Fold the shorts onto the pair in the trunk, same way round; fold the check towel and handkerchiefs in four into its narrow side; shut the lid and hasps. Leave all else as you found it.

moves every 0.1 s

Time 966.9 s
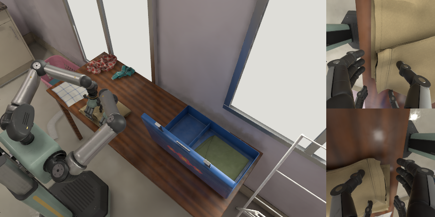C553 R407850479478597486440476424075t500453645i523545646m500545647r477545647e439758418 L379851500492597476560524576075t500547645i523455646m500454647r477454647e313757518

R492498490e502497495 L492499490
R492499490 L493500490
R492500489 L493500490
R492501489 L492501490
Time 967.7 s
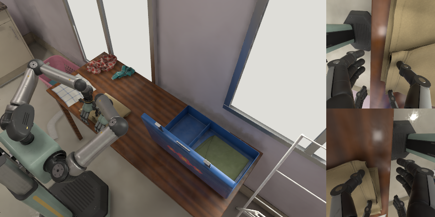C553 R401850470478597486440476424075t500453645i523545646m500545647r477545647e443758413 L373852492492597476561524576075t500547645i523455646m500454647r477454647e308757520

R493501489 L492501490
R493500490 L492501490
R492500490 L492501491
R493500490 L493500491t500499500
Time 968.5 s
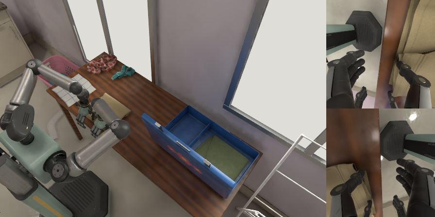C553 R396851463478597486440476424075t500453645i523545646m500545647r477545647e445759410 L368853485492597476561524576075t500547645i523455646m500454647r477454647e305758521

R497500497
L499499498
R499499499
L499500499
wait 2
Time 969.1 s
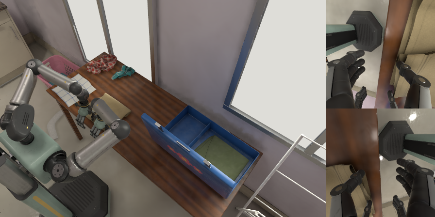C553 R395851463478597486440475424075t500453645i523545646m500545647r477545647e445759410 L367853485492597476561524576075t500547645i523455646m500454647r477454647e304758522

hold
R500496499t500504500i500496500m500496500r500497500 L499497499t500497500i500504500m500504500r500503500
R501492499t500506500i500495500m500495500r500495500 L500494499t500495500i500505500m500505500r500505500
R502488499i500495500m500495500 L500490500i500505500m500505500
R503486499t500505500i500495500m500495500r500495500 L500488500t500495500i500505500m500505500r500505500
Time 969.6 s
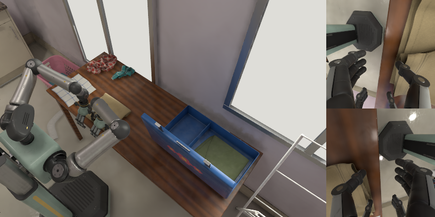C553 R396848463478597486440476424067t500457645i523541646m500541647r477542647e445757409 L368851485492597476561524576068t500544645i523459646m500458647r477458647e304757521

R505486500501500500500t500502500i500499500m500499500r500499500 L502487500t500499500i500501500m500501500r500501500
R508489500501500499500t500508500i500496500m500496500r500496500 L503487500t500494500i500504500m500504500r500503500
R511492499501498498500t500501500i500499500m500499500r500499500 L504488500501499500500t500499500i500501500m500501500r500501500
R514493500502497497500t500507500i500496500m500496500r500496500 L505490501503497500500t500496500i500502500m500502500r500502500
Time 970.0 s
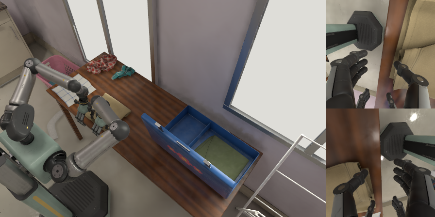C553 R399844463479597487440477423060t500461645i523539646m500539647r477539647e445754406 L369846485492597476560524576062t500541645i523461646m500461647r477460647e304755520

R517494500503496496500t500499500i500500501m500499500r500499500e498491494 L508492501504497499500t500499500
R520495499503496496500i500500501m500501500e498491493 L511493500504497499500
R522495499502497496500i500501500m500501500 L514494500504497499500
R524497499502497496500 L517494500504497499500
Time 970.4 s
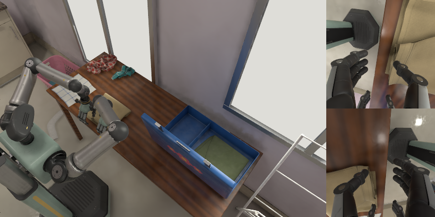C553 R408842463486598490444484419058t500462645i523538647m500538647r477538647e445751403 L374842486495598482557518581060t500539645i523462647m500462647r477461647e307752518

R528497500503496496500 L519495500505497499500
R530497499502496496500 L521496500505496499500
R528498499502497497500 L521497500504496499500e519495489
R526498499502497497500 L519498500504497499500
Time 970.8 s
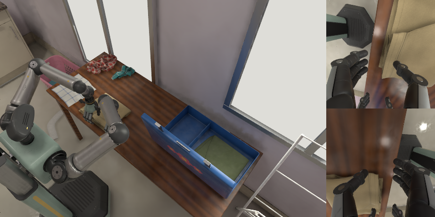C553 R421841463491599493447489416059t500461645i523538647m500538647r477538647e446750398 L383841486496599488552512584060t500539645i523462647m500462647r477462647e315750513

R523499499502498497500 L517498500503498499500
R519499500501498498500 L514498500502499499500
R514499499501498498500 L510499500502499499500
R509499499 L507499500
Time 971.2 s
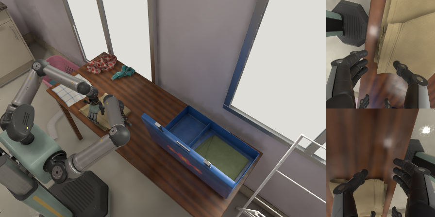C553 R430841463494600494450492414059t500461645i523538647m500538647r477538647e447750396 L390840487497600492551508586060t500539645i523462647m500462647r477462647e321749510

R504499500 L503499500
hold
hold
hold
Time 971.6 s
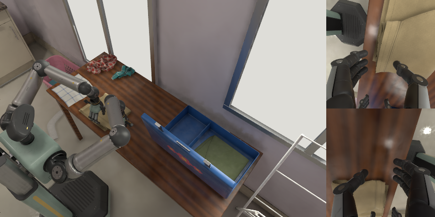C553 R432841463495600495450493414059t500461645i523538647m500538647r477538647e447750395 L391840487498600493550508586060t500539645i523462647m500462647r477462647e322749509

R499499499
hold
hold
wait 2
B502502499
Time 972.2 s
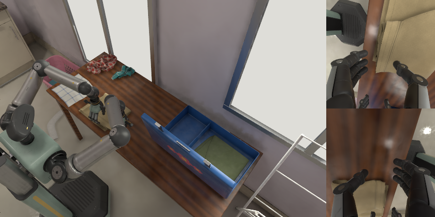C553 R432841463495600495450493414059t500461645i523538647m500538647r477538647e447750395 L391840487498600493550508586060t500539645i523462647m500462647r477462647e322749509

B507509496
B514518493
B521527489
B527535486
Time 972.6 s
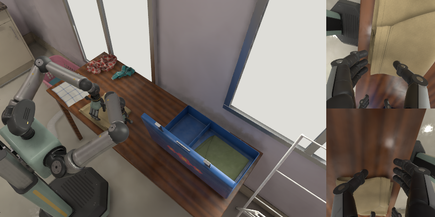C553 R431841471495600495448493415059t500461645i523538647m500538647r477538647e445750402 L391840496497600493552508585060t500539645i523462647m500462647r477462647e322749518

B533542482
B536545480
B539548480
B539549480
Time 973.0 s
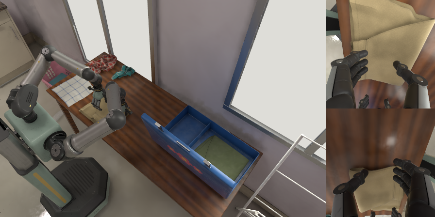C553 R430841487495600495443493418059t500461645i523538647m500538647r477538647e440750419 L391841515497600493557508582060t500539645i523462647m500462647r477462647e324749542

B539549479
B537546480
B534542482
B529536485
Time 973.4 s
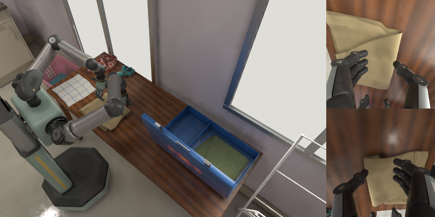C553 R430841508494600496438493422059t500461645i523538647m500538647r477538647e436750437 L393841538497600493562508578060t500539645i523462647m500462647r477462647e328749568

B522528488
B516520491
B509512495
hold
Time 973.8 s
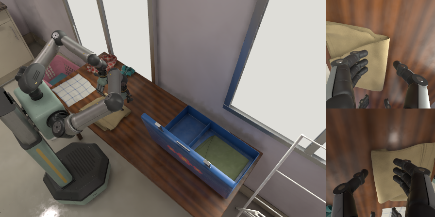C553 R431841515494600496436493423059t500461645i523538647m500538647r477538647e434750445 L394841546497600493564508576060t500539645i523462647m500462647r477462647e330749579

hold
hold
hold
hold
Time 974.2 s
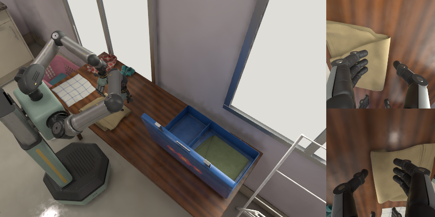C553 R431841515494600496436493423059t500461645i523538647m500538647r477538647e434750446 L395840545496600493564508577060t500539645i523462647m500462647r477462647e330749579

hold
hold
hold
R499503500t500503500i500497500m500497500r500497500 L499503500t500497500i500503500m500503500r500503500
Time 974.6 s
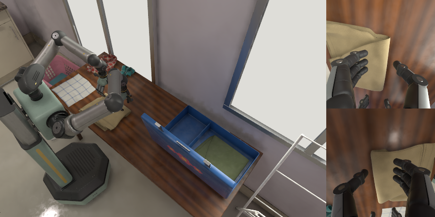C553 R431841515494600496436493423059t500461645i523538647m500538647r477538647e434750446 L395841545497600493564508577060t500539645i523462647m500462647r477462647e330749579

R499507501t500502500i500499500m500499500r500499500 L499508500t500495500i500505500m500505500r500505500
R499512502499500500500t500507499i500496499m500496499r500496499 L498513500500499501500t500499500i500501500m500501500r500501500
R498515502t500502500i500498500m500498500r500498500 L498516501t500494499i500503499m500503499r500503499
R498515501t500503500r500498500 L498517501t500499500i500501500m500501500r500502500
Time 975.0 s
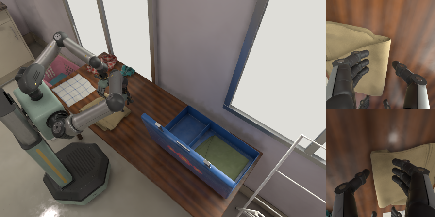C553 R431846516494600495436492423052t500465644i523535646m500535646r477535646e435752448 L394846545496600493563508577054t500536645i523465646m500465646r477464647e332752580

R498515501499500500500t500509499i500495500m500495500r500495500 L498516500500499500500t500495500i500503500m500503500r500503500
R498516502t500500501i500500501m500500501r500499500 L498517500t500489498i500506499m500506499r500506499
R499516502499499499500t500499500i500499500m500499500r500499500 L499517500500499501500t500500501i500501500m500501500r500501500
R499512501 L499513500t500502500
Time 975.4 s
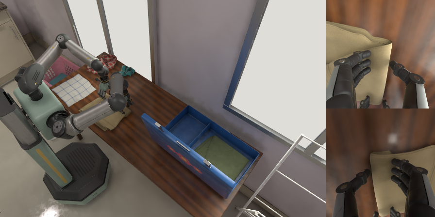C553 R431853516494600493437491423048t500467645i523534647m500533647r477532646e437756451 L394854546495600493562509578042t500529644i523470646m500469646r477469646e334757581

R499508501t500498500 L499509500t500505501
R498504500 L498504500
Lt500502500
hold
hold
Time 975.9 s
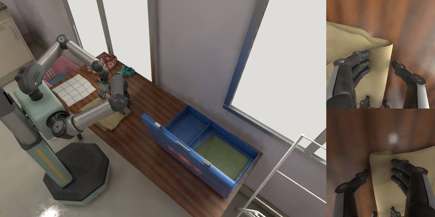C553 R430856517495600493437492423049t500466645i523533647m500533646r477532646e437757452 L394856546494600493562509578049t500534645i523468646m500468646r477468647e334758581

L499500500
R499501500 L499501499
R499502500 L499502499
R499502500 L499503500
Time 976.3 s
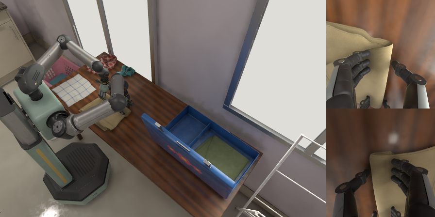C553 R430856517495600493437492423049t500466645i523533647m500533646r477532646e437758452 L394857546494600493562509578049t500535645i523468646m500468646r477468647e335759581

R499502500 L499503500
R499502499 L499502499
R499502499 L498502499
Rr500501500 L498502499r500499500
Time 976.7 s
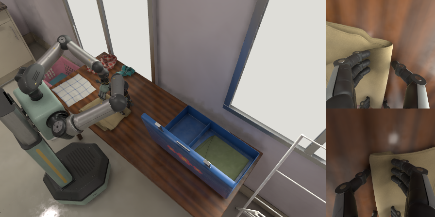C553 R430857517495600493437491423049t500466645i523533646m500533646r477532646e437758452 L394858546494600493562509578049t500535645i523468646m500468646r477468646e335760582

L499502500
R499502500 L499502500
R499502500500500500500 Lm500498501
L499502499
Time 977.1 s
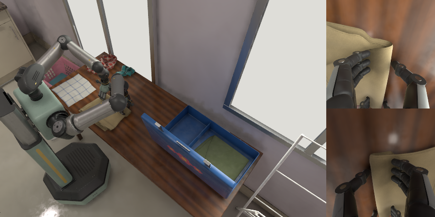C553 R430857517494600493437491423049t500466645i523533646m500533646r477533646e437758453 L394859546494600493562509578049t500535645i523468646m500468646r477468646e335760582

Li500499501r500498501
R498502499i500500501
hold
Rm500501501r500501501 Li500499500
Lm500498501
hold
R499501499500500500500t500503500i500496500m500497500r500497500 L499502500500500500500t500496500i500504500m500503500r500503500
R499501500499500501500t500505500i500495500m500495500r500495500 L499502500499500501500t500495500i500505500m500505500r500505500
R499502500498500502500i500495500m500494500r500495500 L499502500499500501500t500495500i500505500m500505500
